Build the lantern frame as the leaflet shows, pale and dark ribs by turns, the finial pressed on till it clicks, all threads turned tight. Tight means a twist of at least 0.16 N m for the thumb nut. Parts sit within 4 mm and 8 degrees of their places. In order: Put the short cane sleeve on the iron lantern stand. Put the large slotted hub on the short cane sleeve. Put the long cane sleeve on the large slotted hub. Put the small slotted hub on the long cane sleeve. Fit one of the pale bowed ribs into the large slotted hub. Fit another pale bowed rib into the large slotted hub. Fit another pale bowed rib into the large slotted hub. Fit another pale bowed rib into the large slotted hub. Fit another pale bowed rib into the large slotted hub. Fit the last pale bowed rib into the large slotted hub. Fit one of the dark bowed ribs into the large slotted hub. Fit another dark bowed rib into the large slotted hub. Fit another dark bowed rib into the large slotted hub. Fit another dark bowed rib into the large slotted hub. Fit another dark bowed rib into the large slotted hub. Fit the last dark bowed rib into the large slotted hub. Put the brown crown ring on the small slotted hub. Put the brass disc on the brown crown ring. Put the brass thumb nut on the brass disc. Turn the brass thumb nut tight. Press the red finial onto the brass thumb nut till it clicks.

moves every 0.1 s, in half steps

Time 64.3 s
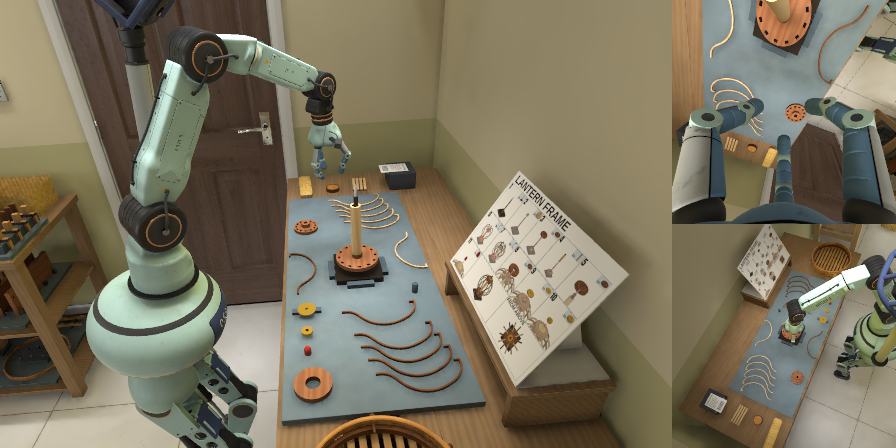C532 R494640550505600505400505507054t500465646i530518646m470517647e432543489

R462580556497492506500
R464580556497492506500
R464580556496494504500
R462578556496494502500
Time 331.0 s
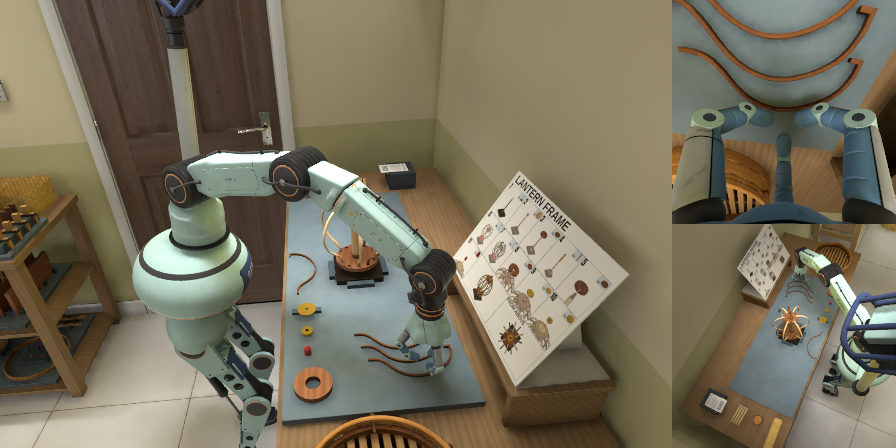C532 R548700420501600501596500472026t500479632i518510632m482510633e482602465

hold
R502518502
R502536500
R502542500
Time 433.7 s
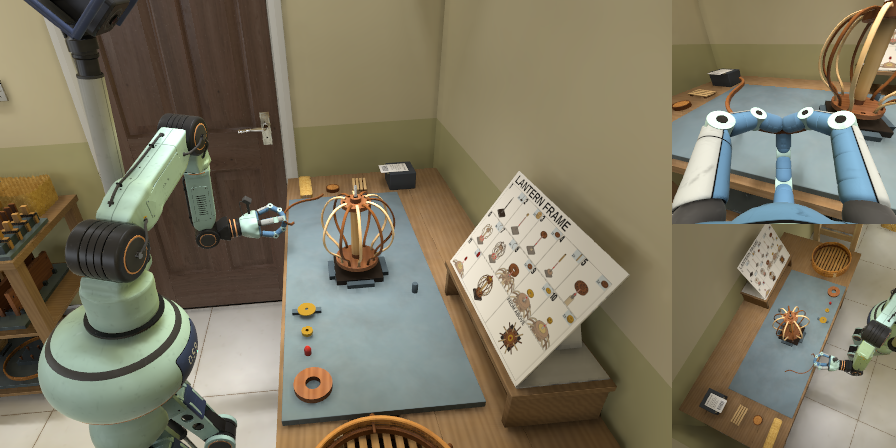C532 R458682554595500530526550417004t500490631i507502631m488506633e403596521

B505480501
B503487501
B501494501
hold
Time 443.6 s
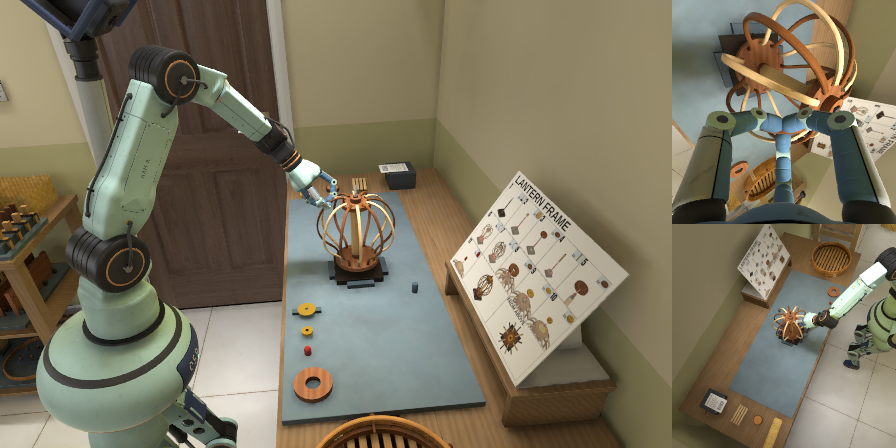C532 R496652521560580492570443456004t500490631i506501630m487506633e422548468

R500506500
R500506500
hold
hold
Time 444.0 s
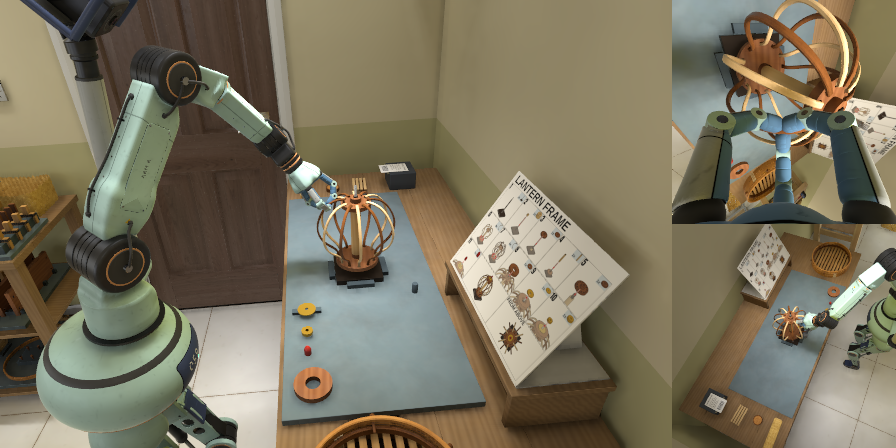C532 R496654521560580492570443456004t500490631i506501630m487506633e422548468

hold
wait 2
R500502502
hold
R500502500t500502498i494500496m508495494
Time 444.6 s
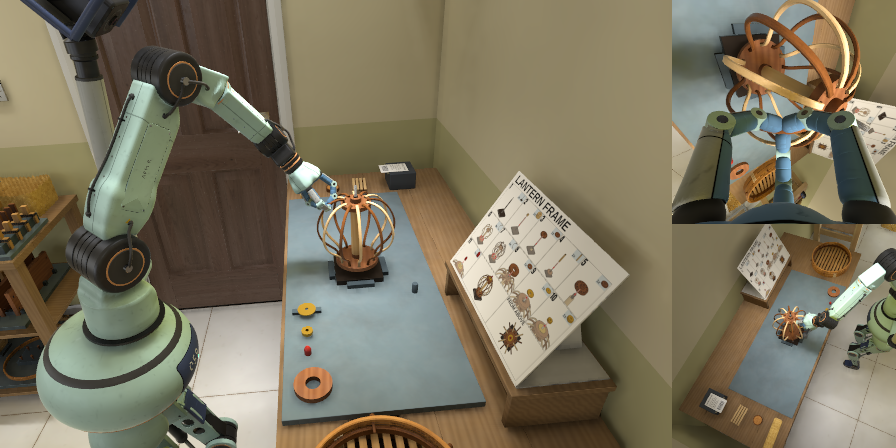C532 R496654521560580492570443456004t500490631i506501630m487506633e422548469

Rt500501499i498500499m503498498
Rt500499500i501500500m499500500
Rt500497500i503502500m497502500
Rt500495500i504503500m496502500
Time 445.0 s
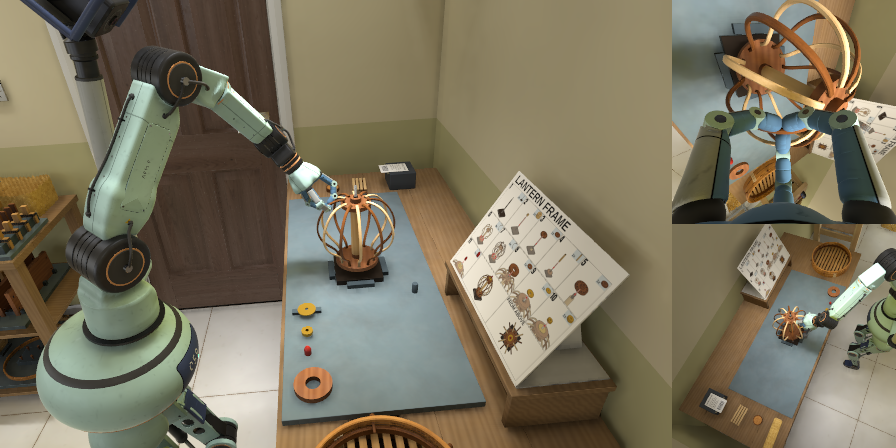C532 R496654521560580492570443456009t500488631i508502631m485507634e422548468

Rt500491501i510508501m495504499
Rt500493501m497503499
Rt500496501i506505501m500501499
Ri502502501
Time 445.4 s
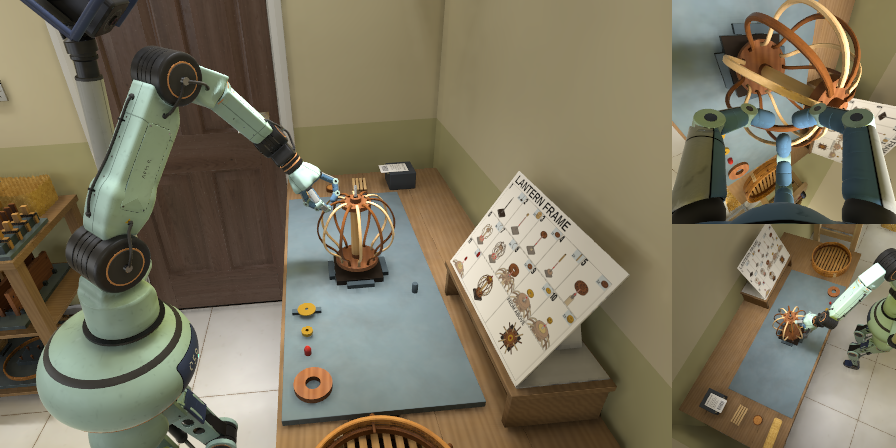C532 R496654521560580492570443456023t500481632i517509632m482510633e422548468

hold
hold
R486488499
R474478499
R470476497500502498500
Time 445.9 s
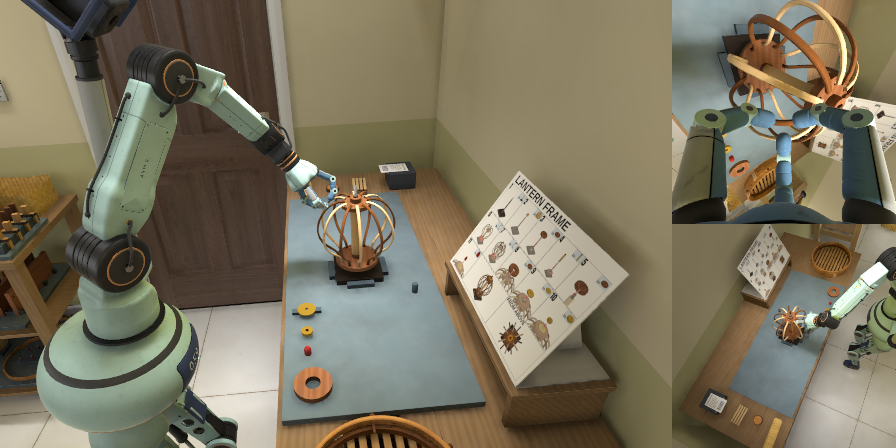C532 R493652521560580493570443456023t500481632i517509632m483510632e420547467

R472478497
R482486500
R492492499
hold
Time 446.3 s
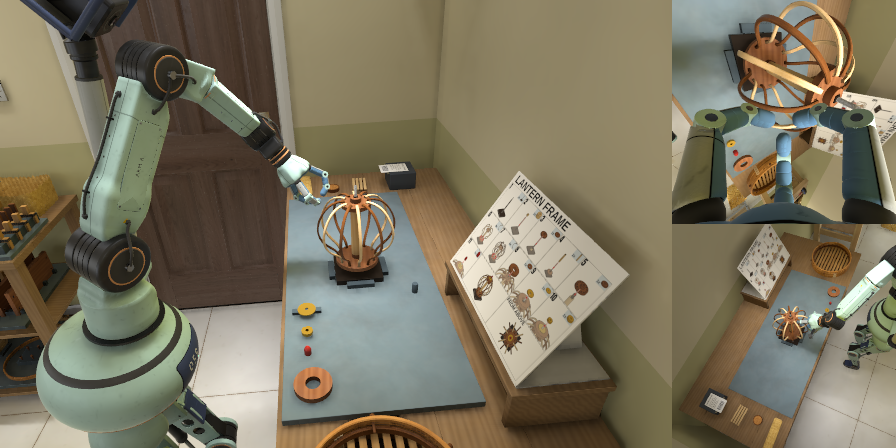C532 R489648520561579492569443455023t500481632i517509632m483510632e417545465

R500500500
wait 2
Rt500497503i502502503m498501503
Rt500484511i514508511m487508511
Rt500466516i533519517m467519517
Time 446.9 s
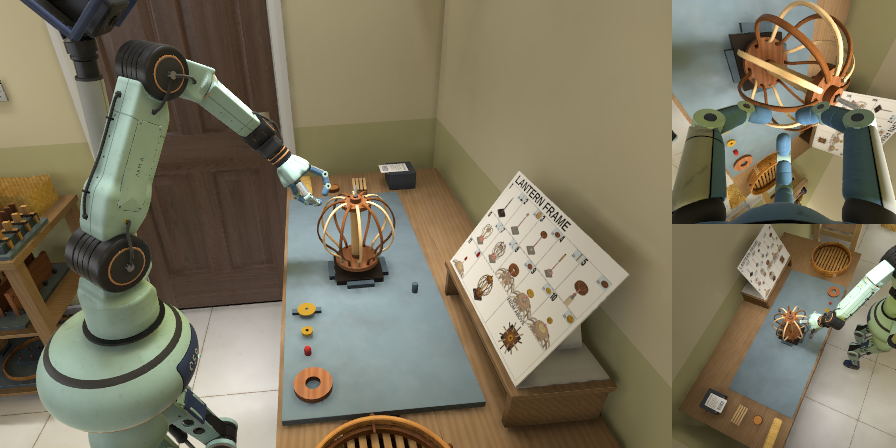C532 R489648520561579492569443455039t500472639i523514639m476513639e417545465

Rt500449512i547527512m454527512
Rt500457504i542524503m458524503
Rt500469498i526515497m474515497
hold
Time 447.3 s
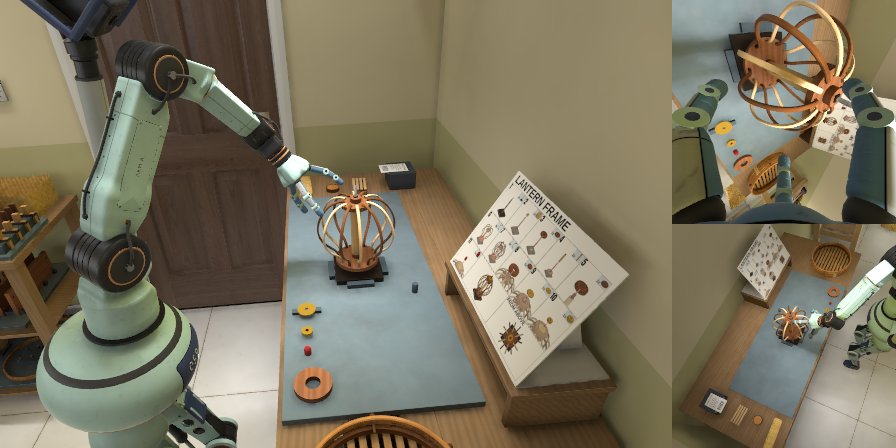C532 R489648520561579492569443455142t500421647i569540647m431540647e417545465

hold
hold
R496490515504498500500t500513500i489494500m510494500
R489476533510498499500i489494500
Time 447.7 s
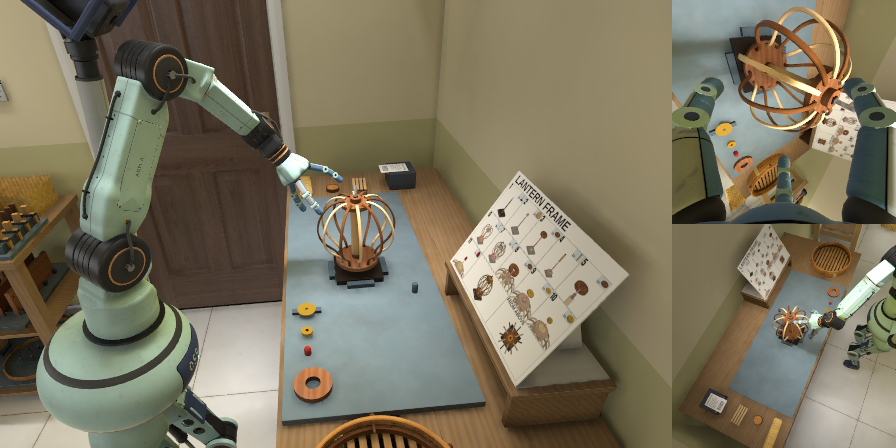C532 R488647522561579493569443455142t500420647i569540647m431540647e417545465

R484460554516496500500t500512500i490494500m510495500
R479450571520496500500t500507499i492496499m508495499
R478442581524496499500t500505500i496498500m503498500
R479440585526496499500t500504500i496498500m504498500
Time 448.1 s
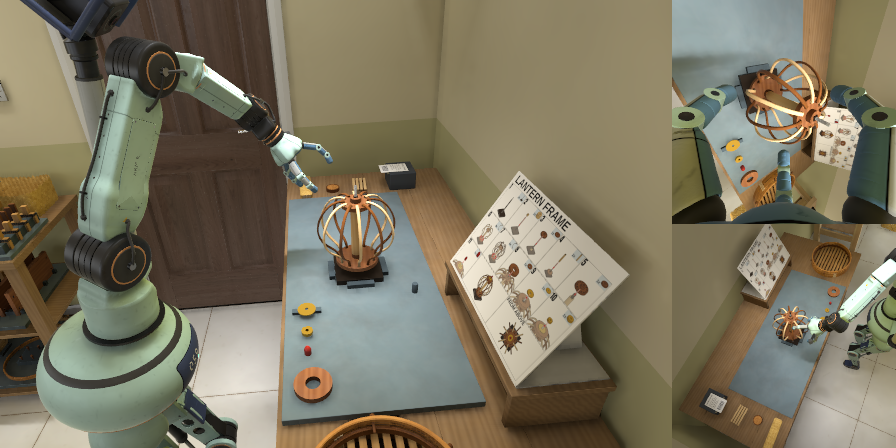C532 R484635538561579508570451448114t500435647i556533647m443532647e413543465

R487442588526496499500t500496501i496498501m503498501
R501446588528500499500t500501501i490494501m510495501
R531456583528506501500t500499500i499499500m501500500
R558466574528510503500t500507500i494496500m506497500
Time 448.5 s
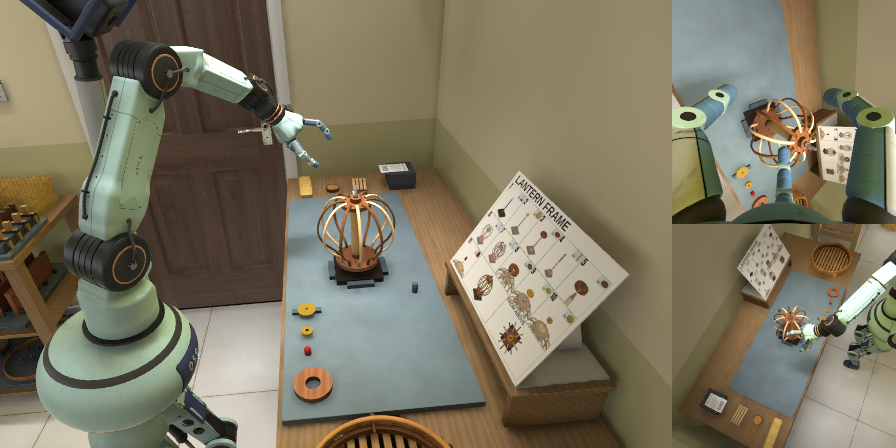C532 R486625557561576522569463438106t500435647i550529647m449530648e413545468

R583482558524514501500t500502499i505503499m496502499
R599492542522516500500
R606498531522518500500
R607500523522518500500
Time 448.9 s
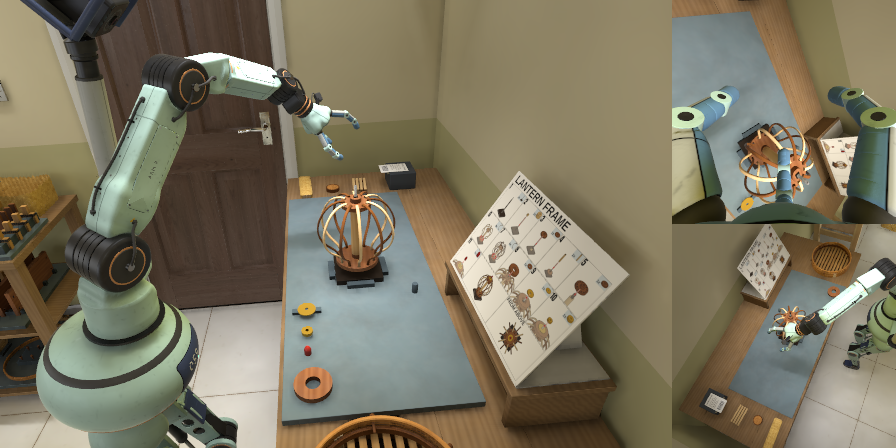C532 R507623567563573526560476424109t500437647i554531647m446531647e423554477

R607502507520518500500
R607502487518520498500
R607500469518520498500
R604500455518520500500
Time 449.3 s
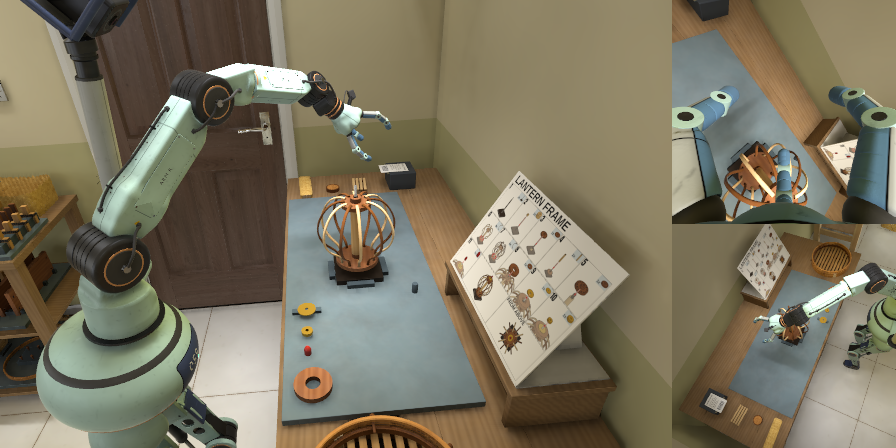C532 R530623564566570527549487414110t500437647i554532646m445531647e433563480

R597500445516520500500
R594502440514520499500
R583500431512518501500
R572500420512518503500
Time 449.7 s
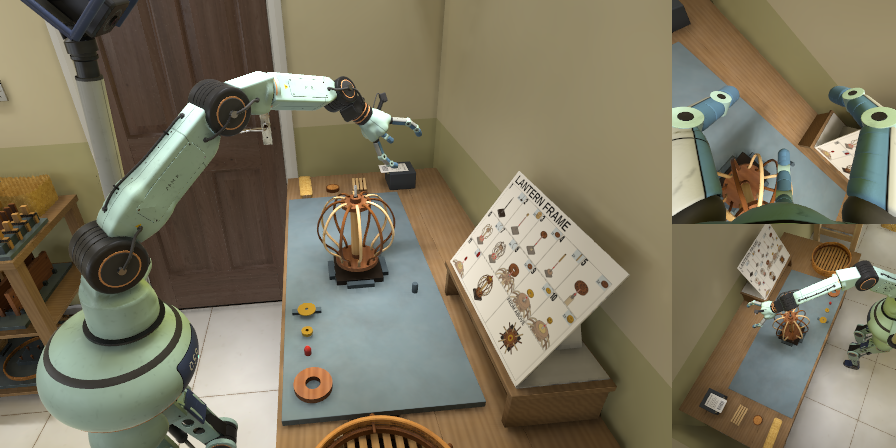C532 R548623552569568524537496407110t500437647i554532646m445531647e442567477

R555498410510520503500
R542498401509520505500
R531498396507518507500
R523498395507518509500
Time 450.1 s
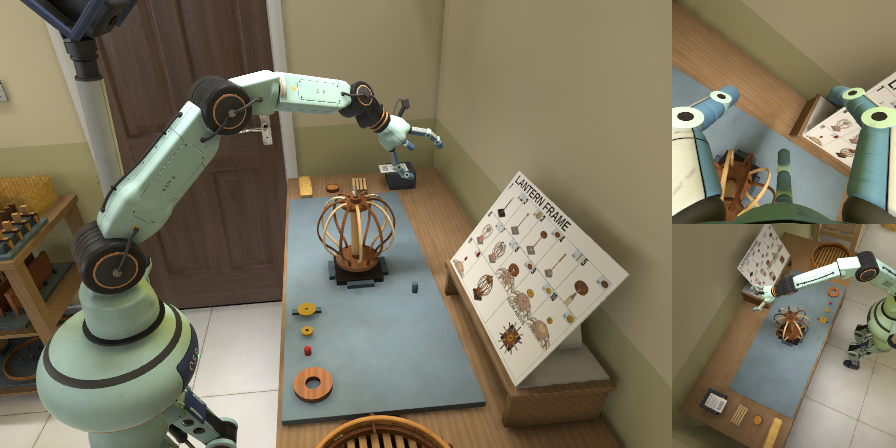C532 R559622528569570519522505403110t500437647i554532646m445531647e445564468

R511500394507518509500
R499500394507518509500
R479498396505518512500
R466498407505516512500
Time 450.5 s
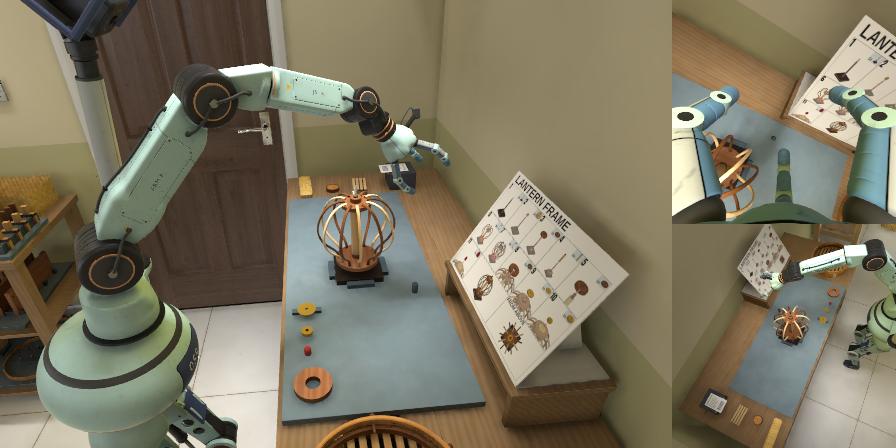C532 R557622505566574514508511401110t500437647i554532646m445531647e442556457

R474500442503510508500
hold
R500502500
hold
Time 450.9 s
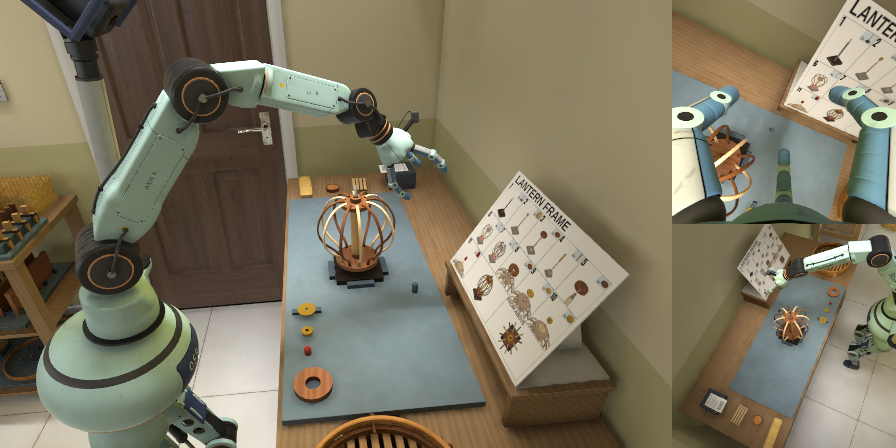C532 R555623500564576513505512401110t500437647i554532646m445531647e440552453

R495498494
R476500462502506504500
R452502427505512510500
R440508410505516513500
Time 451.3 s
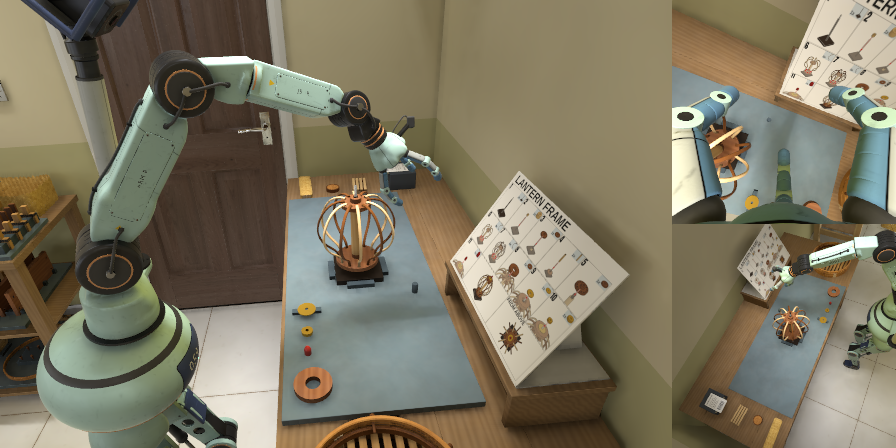C532 R548623490562578511499515401110t500437647i554532646m445531647e435548449

R438518412505516513500
R439532418506516515500
R440544424504518518500
R440554430504518518500
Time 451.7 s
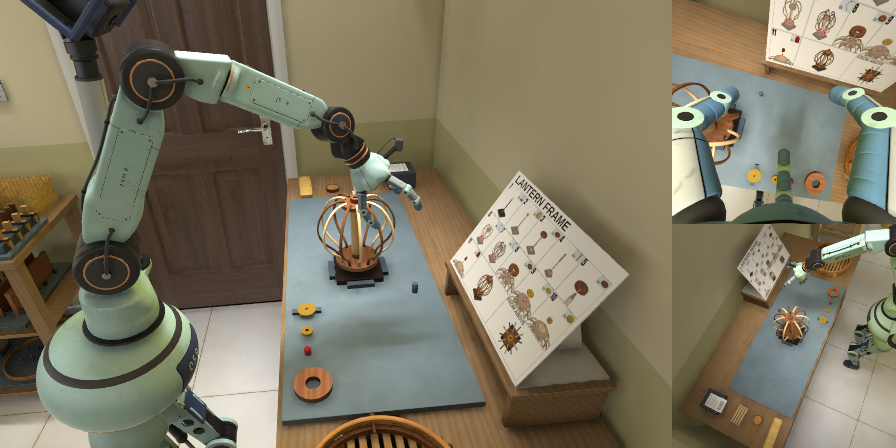C532 R534631472554584507485518403110t500437647i554532646m445531647e427542441

R443562434504518520500
R445566435502518520500
R445568437502518520500
R445570437504520520500
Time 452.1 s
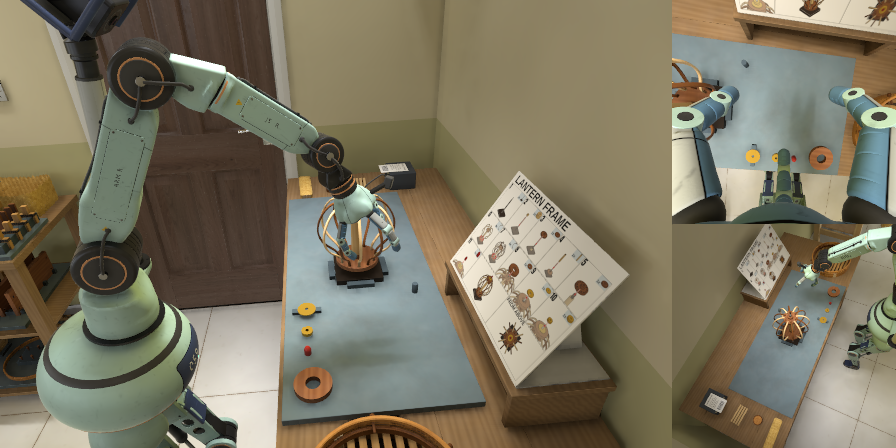C532 R522645458543590503469517406110t500437647i554532646m445531647e425540437

R445568437504520520500
R445568435504520520500
R447568437502522520500
R447570435502524520500
